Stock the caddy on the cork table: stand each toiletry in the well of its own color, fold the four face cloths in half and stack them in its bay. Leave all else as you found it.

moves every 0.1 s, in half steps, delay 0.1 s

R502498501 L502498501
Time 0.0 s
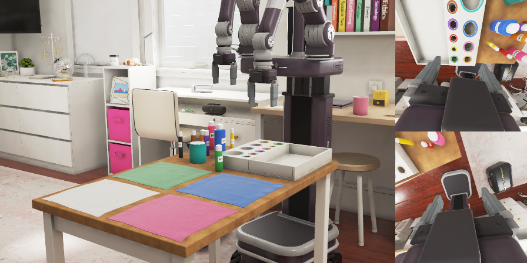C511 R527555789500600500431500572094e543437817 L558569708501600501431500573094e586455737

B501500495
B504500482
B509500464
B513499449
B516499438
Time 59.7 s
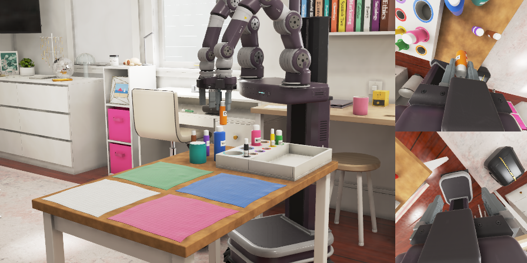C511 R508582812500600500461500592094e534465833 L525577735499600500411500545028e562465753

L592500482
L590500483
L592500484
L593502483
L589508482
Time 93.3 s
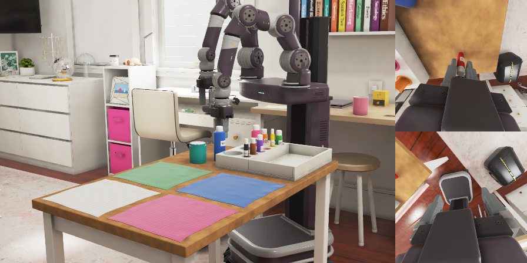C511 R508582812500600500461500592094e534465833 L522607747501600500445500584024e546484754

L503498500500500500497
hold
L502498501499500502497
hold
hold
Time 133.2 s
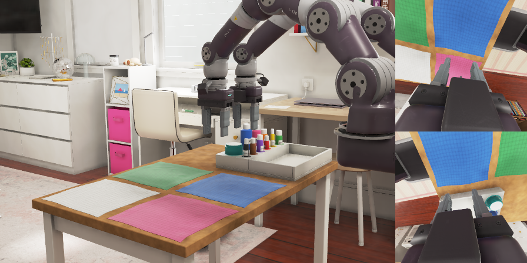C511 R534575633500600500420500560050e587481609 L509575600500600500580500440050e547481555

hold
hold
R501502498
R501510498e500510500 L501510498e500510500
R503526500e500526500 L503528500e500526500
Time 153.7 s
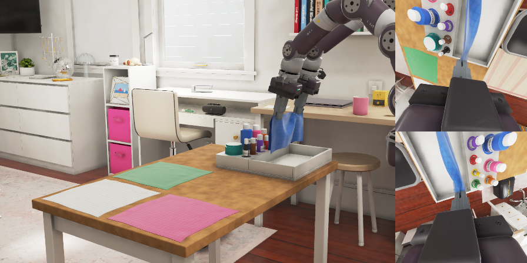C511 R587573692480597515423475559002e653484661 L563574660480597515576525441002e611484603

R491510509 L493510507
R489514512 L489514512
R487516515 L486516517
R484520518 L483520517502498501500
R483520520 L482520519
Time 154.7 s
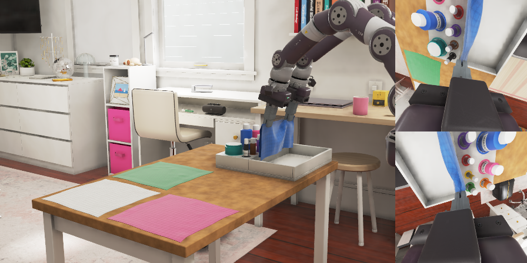C511 R580580700480597515423475558002e646492667 L556582667480597515577525441002e605492611

R497518505 L497518505
R498518503 L498518503
R499520502 L497520500
R501520498 L501520498
R502520497 L502520497
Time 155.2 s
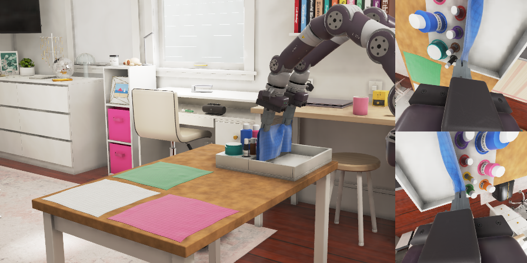C511 R578585702479597515423474558002e643495668 L554587669480597516577526442002e603496613

R505518496 L505518496
R509518494 L509518494
R511514491502500501500 L510514493502500501500
R513512489 L511512491
R513510489 L515510489
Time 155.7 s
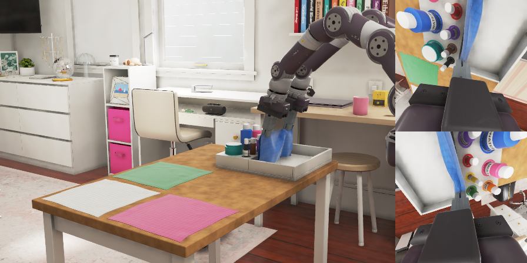C511 R580589701479597516423474558002e643496668 L556591668479597516577526442002e603496613

R514510490 L515510489
R515510489 L514510490
R515510489502500501500 L513512489500500503500
R513510489 L513510489
R511510491 L513510492
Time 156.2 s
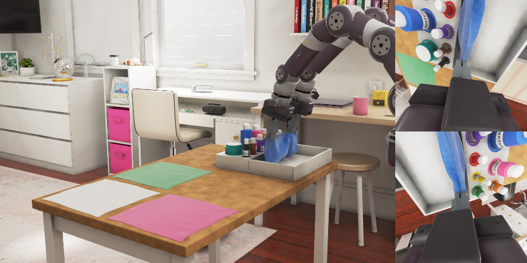C511 R583592698478596517423473558002e644494667 L559594665478596516577527442002e605495612

R510508493 L509508494
L506506495
R504502498
hold
hold
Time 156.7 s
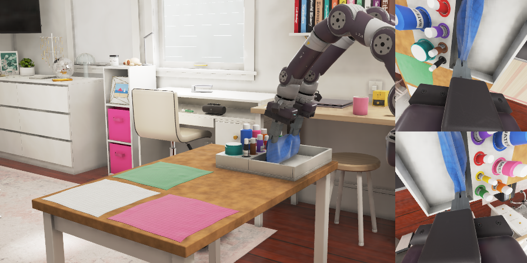C511 R585593697479596516423473558002e645494666 L561595664478596516577527442002e605495612

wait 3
L504502498
R504504498 L505504496502500501500
R506506495500500503500 L508506496
R510508493 L509508494
R514510490502500501500 L513512492502500501500
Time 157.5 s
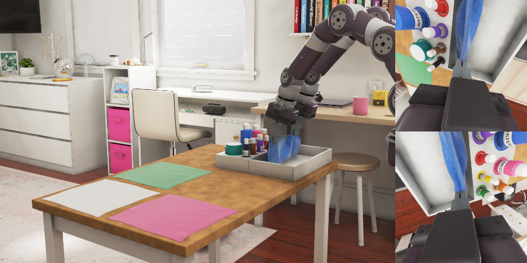C511 R585594696478596517423472558002e645494666 L562596664478596517576528442002e606495612

R514514490502500501500 L515514489
R514514490 L515514489502500501500
R515514489502500501500 L515514489
R515514489 L515514489502500501500
R515514489500500503500 L515514489
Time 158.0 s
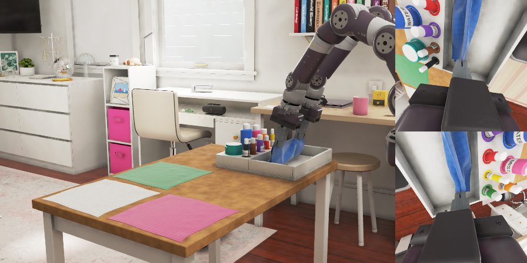C511 R589598694477596518424471558002e646494665 L566599661477596518576529442002e607494611

R515514489500500503500 L515516489500500503500
R515514489 L516514492
R515514489503502502500 L516514492503500502500
R514516490 L514516490
R514516490 L513518489502500501500
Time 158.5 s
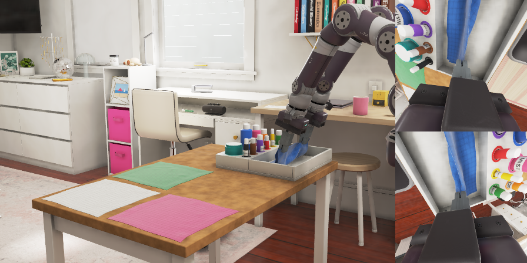C511 R593601692475595519425469558002e647494664 L569603659476595519576531443002e608495611

R514518490502500501500 L514518490
R513518489 L514518490500500503500
R511518491500500503500 L511518491502500504500
R511518491 L511518491
R513518489503500502500 L513518492502500501500
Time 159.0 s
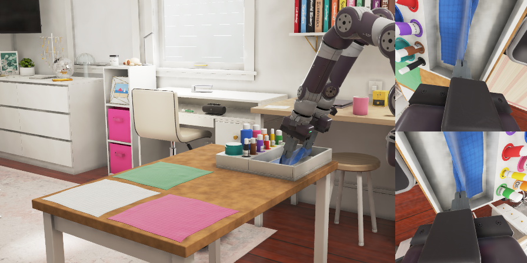C511 R596606689474594520425467558002e647496663 L572607656474594520575533443002e610497610

R513518489 L513518492502500501500
R511518491500500503500 L511518491
R511520491 L511520491502500501500
R510520493 L510520493
R510518493 L507518493
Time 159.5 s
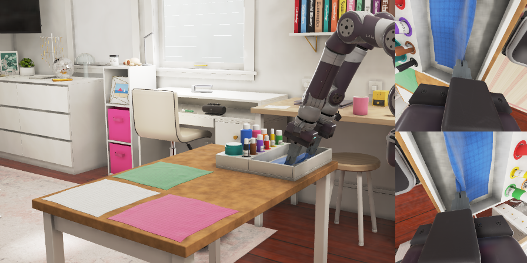C511 R598610687473594520426466557002e649499662 L575612654473594521575534443002e611500609

R507514493 L506514495
R506512495 L506512495
L505508496
R503504500
hold
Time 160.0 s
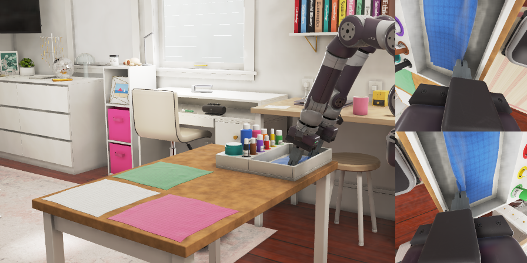C511 R600613687472594520426466557002e650501661 L576614653473594521575534443002e612503609

R501502498
hold
hold
hold
R501502498502500501514 L501502498499500502514
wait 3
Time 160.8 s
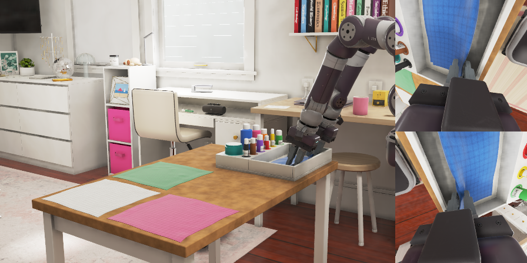C511 R599612686472594521426465557016e650502661 L576614653473594521575534443016e612503609

hold
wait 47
R504498498 L503498500
R505494496500498497500 L504494498
R506490495 L506490495
R507488493 L507488493501498498500
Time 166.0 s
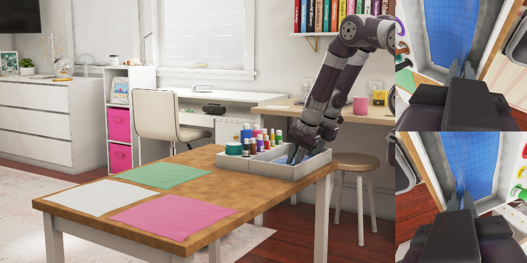C511 R600611686473594520425466557016e650500661 L576613653473594521575534443016e613502608

R510486493 L510486493
R513488492 L513488492500500500500
R510488493498500499500 L510488493
R509486491 L510486493498500499500
R507480493498500496500 L509478494496500495500
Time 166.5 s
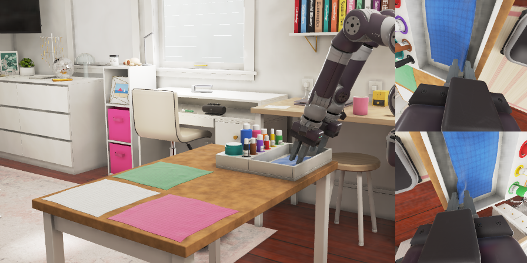C511 R602608684473594520425467557016e652497660 L578609652473594521575534444016e614499606

R508472496496500495534 L510474493495500494534
R504470498496500492500 L503472495495500494500
R500470500494500491500 L500470500493500493500
R492476504493500490500 L492474504493500490500
R486480510489500487500 L489480509492500487500
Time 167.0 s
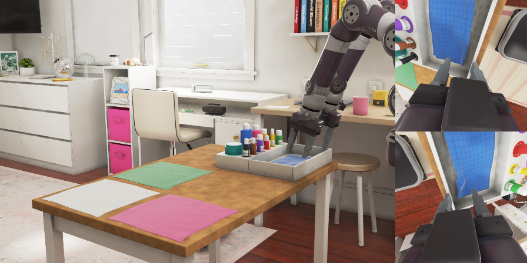C511 R603600684479596516423474558050e651489661 L579601651479596516577527442050e614491607

R481482513489500487500 L481484513490500486500
R478482517488500486500 L477482518489500485500
R473486520489500485500 L473484520490500486500
R469490522490500486500 L471488524489500487500
R467498526491500489500 L467496526491500489500
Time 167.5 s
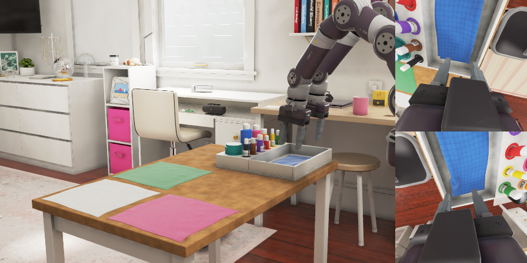C511 R597595688492599506420490560050e647490665 L573597655492599507580511440050e608491610

R467502526493500490500 L465502525493500490500
R472506522493500493500 L472506519493500493500
R478504517496500495500 L477504515495500494500
R486504510498500496500 L486502510
R492502504 L491502506
